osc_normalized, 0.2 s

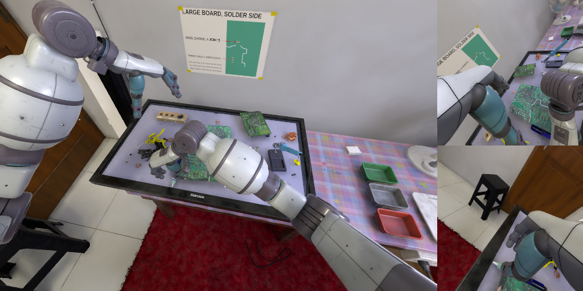R 572 202 697, -1 1 -100, 10 100 1, 35, tips 22 30 153, 30 85 155, 6 86 155. L 673 190 981, 1 -1 -100, -70 72 -1, 119, tips 22 14 152, 30 -130 154, 6 -130 154. Base. Head 0 52. Camera 229 -1 1323, 62 0 -78, 0 -100 0

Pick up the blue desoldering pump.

[-0.004, 0.001, -0.045, 0.000, 0.000, 0.000, 0.43, 0.000, 0.000, 0.000, 0.000, 0.000, 0.000, 0.000, 0.000, 0.000, 0.000, 0.000, 0.000, 0.000, 0.000, 0.000, -1.00, 0.000, 0.000, 0.000, 0.000, 0.000, 0.000, 0.000, 0.000, 0.000, 0.000, 0.000, 0.000, 0.000, 0.000]
